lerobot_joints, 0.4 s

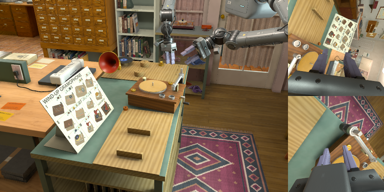R joints 86 20 -114 88 -56 6 -45, 472 -50 203, -8 20 -98, -39 90 21, 36. L joints 41 69 -80 132 25 -60 -30, 506 256 344, 88 1 -47, 47 -7 88, 43. Torso joints 655. Base. Camera 1021 1378 798, -22 -85 -49, -97 26 -1
{"right_j1.pos": 86.5, "right_j2.pos": 19.5, "right_j3.pos": -113.6, "right_j4.pos": 87.7, "right_j5.pos": -56.2, "right_j6.pos": 6.2, "right_j7.pos": -44.8, "right_grip.pos": 38, "left_j1.pos": 40.5, "left_j2.pos": 68.6, "left_j3.pos": -79.9, "left_j4.pos": 131.6, "left_j5.pos": 25.1, "left_j6.pos": -60.4, "left_j7.pos": -29.6, "left_grip.pos": 46, "t1.pos": 654.6, "forward.pos": 0.0, "left.pos": 0.0, "turn_left.pos": 0.0}

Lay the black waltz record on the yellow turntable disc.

{"right_j1.pos": 81.0, "right_j2.pos": 38.6, "right_j3.pos": -111.1, "right_j4.pos": 91.6, "right_j5.pos": -45.2, "right_j6.pos": 6.2, "right_j7.pos": -37.5, "right_grip.pos": 93, "left_j1.pos": 40.5, "left_j2.pos": 68.6, "left_j3.pos": -80.0, "left_j4.pos": 131.5, "left_j5.pos": 25.3, "left_j6.pos": -60.3, "left_j7.pos": -29.7, "left_grip.pos": 46, "t1.pos": 655.0, "forward.pos": 0.0, "left.pos": 0.0, "turn_left.pos": 0.0}
